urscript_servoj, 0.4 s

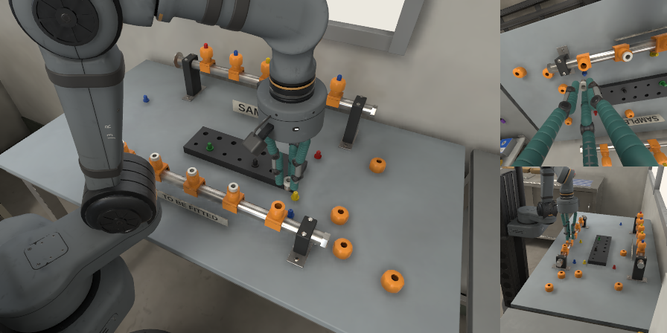R joints 20 31 0 109 -20 79 -102, 398 -273 157, 8 -4 -100, -46 88 -8, 18. Torso joints 676. Base. Camera -3 -379 600, 64 30 -71, 43 -90 1
servoj([0.3518, 0.5388, -0.0057, 1.8951, -0.3536, 1.3815, -1.7809])
rq_move(219)
set_torso([0.676])
set_base([0.000, 0.000, 0.0000])

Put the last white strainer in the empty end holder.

servoj([0.3590, 0.5490, -0.0415, 1.9361, -0.3591, 1.3897, -1.8003])
rq_move(223)
